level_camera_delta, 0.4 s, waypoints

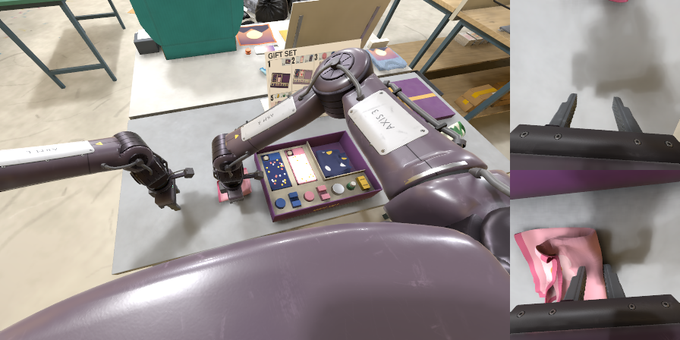R -74 674 280, -2 100 7, 25 7 -96, 27. L -276 643 247, 0 100 0, 24 0 -97, 55. Base. Head -14 60. Camera 690, 0 87 50, 100 0 0

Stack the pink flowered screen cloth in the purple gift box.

R499502504501500500490 B500500500
